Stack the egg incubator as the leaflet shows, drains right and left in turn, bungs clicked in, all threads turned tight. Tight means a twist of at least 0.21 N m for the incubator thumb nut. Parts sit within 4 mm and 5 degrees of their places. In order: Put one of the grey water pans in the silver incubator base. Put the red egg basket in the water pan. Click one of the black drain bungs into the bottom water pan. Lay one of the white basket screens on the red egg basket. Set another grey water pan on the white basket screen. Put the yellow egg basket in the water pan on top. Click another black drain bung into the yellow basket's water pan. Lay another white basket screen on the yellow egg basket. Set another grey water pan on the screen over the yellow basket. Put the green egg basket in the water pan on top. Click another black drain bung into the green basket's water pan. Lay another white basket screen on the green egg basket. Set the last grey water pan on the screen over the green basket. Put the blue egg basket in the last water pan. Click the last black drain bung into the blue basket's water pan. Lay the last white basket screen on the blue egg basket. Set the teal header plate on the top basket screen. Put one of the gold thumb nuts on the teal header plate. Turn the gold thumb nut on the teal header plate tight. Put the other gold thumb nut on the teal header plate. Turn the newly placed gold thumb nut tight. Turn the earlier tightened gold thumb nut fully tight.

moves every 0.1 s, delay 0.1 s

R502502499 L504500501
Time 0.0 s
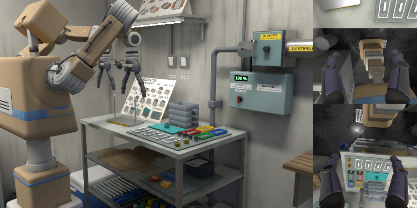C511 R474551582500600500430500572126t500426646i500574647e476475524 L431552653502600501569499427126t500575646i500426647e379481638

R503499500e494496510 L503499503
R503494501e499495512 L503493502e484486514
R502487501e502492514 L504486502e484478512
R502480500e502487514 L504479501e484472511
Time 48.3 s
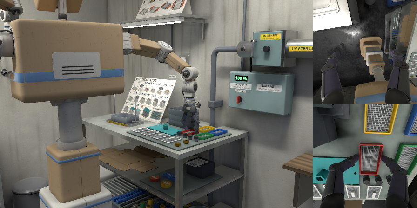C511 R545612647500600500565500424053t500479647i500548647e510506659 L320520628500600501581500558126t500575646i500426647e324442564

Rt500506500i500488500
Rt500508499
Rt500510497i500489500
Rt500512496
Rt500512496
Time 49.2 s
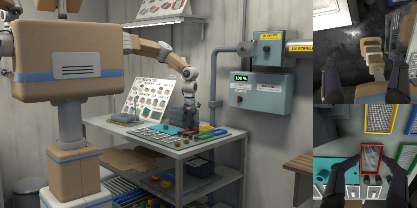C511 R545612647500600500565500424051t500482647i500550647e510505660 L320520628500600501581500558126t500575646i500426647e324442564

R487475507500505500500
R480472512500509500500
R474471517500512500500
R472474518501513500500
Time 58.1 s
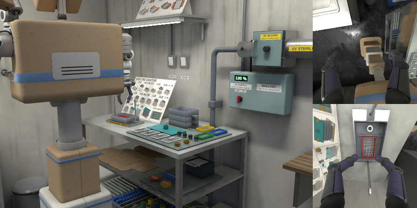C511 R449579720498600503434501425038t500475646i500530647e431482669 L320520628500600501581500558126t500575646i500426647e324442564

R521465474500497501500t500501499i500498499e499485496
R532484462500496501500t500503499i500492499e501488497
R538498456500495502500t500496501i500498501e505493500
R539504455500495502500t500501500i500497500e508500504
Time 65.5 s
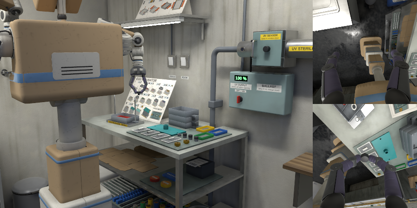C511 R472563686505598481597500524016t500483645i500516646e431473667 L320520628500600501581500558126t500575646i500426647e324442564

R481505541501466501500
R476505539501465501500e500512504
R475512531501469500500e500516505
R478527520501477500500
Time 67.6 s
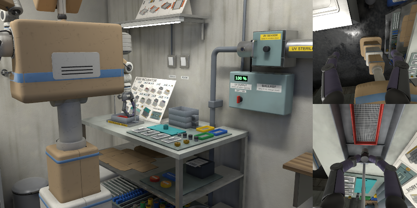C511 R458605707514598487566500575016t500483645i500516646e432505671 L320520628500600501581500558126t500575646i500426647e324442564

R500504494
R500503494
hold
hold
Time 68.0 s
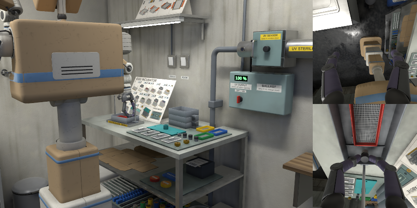C511 R458606708514598487566500575016t500483645i500516646e433506671 L320520628500600501581500558126t500575646i500426647e324442564

Rt500522490i500468483
Rt500529484i500460474
R501503493i500459473
R501504493
R501505493
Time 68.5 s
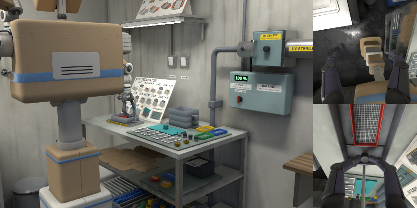C511 R458606707514598487566500575014t500484645i500516645e433506671 L320520628500600501581500558126t500575646i500426647e324442564

R501505493
R501506493
R502507493
hold
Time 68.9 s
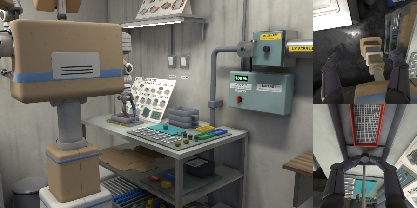C511 R458607707514598487566500575014t500485644i500516645e433506671 L320520628500600501581500558126t500575646i500426647e324442564

hold
hold
R502507492
R502508492
R502509492
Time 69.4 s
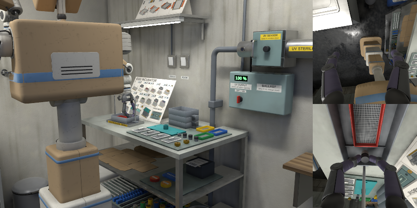C511 R458607707514598487566500575014t500485644i500516645e433507671 L320520628500600501581500558126t500575646i500426647e324442564

R502509492
R502508491
R502508491
hold
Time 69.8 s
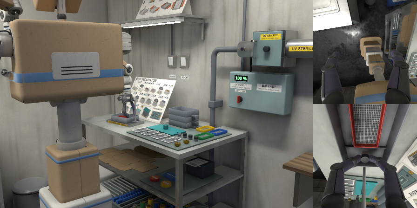C511 R458608707514598488566500575014t500485644i500516645e433507671 L320520628500600501581500558126t500575646i500426647e324442564

R502508492
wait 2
R501506492
R501503493
R501502494
R500501494
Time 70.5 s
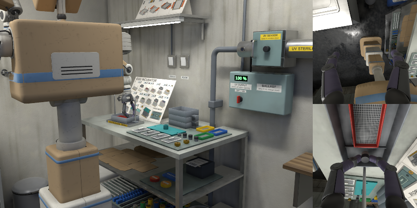C511 R458608707514598487566500575014t500485644i500516645e433507671 L320520628500600501581500558126t500575646i500426647e324442564

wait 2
R500500494t500522490i500467483
Rt500508497i500488496
Rt500499500i500501500
Rt500497500i500503500
Rt500497500i500503500
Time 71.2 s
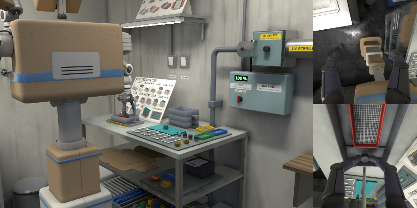C511 R458607707514598487566500575018t500483645i500517646e433507671 L320520628500600501581500558126t500575646i500426647e324442564

R501498494
R501488494
R500475494t500499500i500501500
R500460494t500498500i500502500
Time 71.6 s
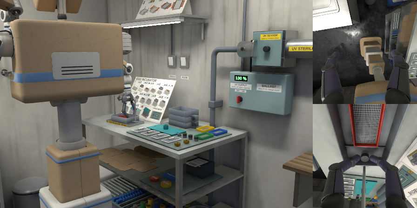C511 R458604707514598487566500575023t500481645i500520646e431504671 L320520628500600501581500558126t500575646i500426647e324442564

R500450494t500497501
R500444494t500497501i500502501
R502443494i500502501e504465500
R507446490499505500500e509462500
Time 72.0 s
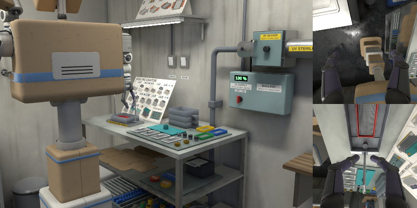C511 R458584707514598488566500575028t500478646i500522646e427489668 L320520628500600501581500558126t500575646i500426647e324442564

R513451486500511501500e512461499
R521471478501522501500e515472501
R527494470502530502500
R524512465502535502500
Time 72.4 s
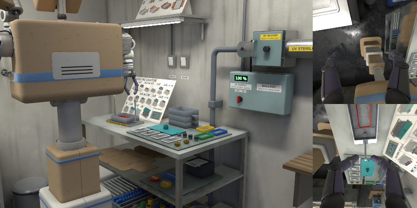C511 R464568702510599487581500559029t500477646i500523647e430476667 L320520628500600501581500558126t500575646i500426647e324442564

R520521463503536502500
R514527461503536501500
R511529460504536500500
R509530461504536500500
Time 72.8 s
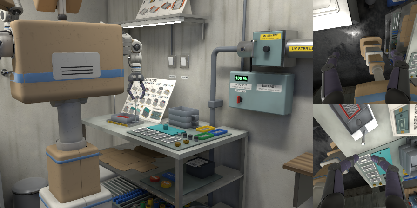C511 R471577688501599489599500511029t500477646i500523647e433479669 L320520628500600501581500558126t500575646i500426647e324442564

R510530462504535499500
R510531461504536499500
R510531461504535498500
R509531463503534498500
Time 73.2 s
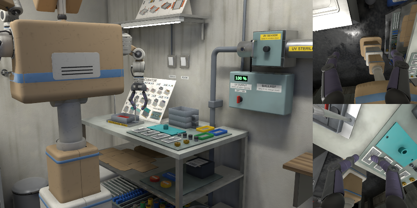C511 R475589673498600496592500461029t500477646i500523647e437488673 L320520628500600501581500558126t500575646i500426647e324442564

R508531464503533498500
R507529472502525499500
R505526480501516499500
R502516488501508500500
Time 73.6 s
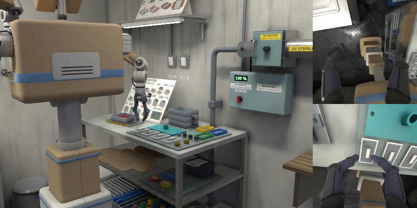C511 R478602661500600500568500427029t500477646i500523647e442501675 L320520628500600501581500558126t500575646i500426647e324442564

hold
R501500497500500500500
hold
hold
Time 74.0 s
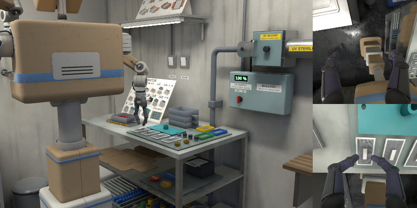C511 R478605659500600500565500424029t500477646i500523647e442503675 L320520628500600501581500558126t500575646i500426647e324442564

hold
hold
R501499497
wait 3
R499507496
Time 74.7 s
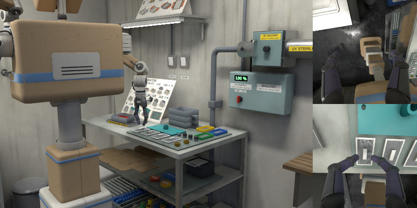C511 R478605659500600500565500424029t500477646i500523647e442503675 L320520628500600501581500558126t500575646i500426647e324442564

R498514496
R499516496
R500514497e482513492
R500508496e483510492
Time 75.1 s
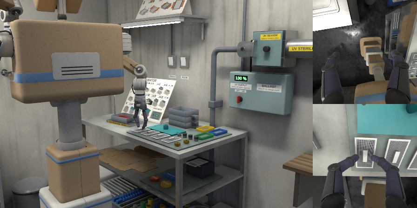C511 R477611659500600500565500424029t500477646i500523647e440509673 L320520628500600501581500558126t500575646i500426647e324442564

R500503497
Rt500499500
hold
Rt500504500i500496500
hold
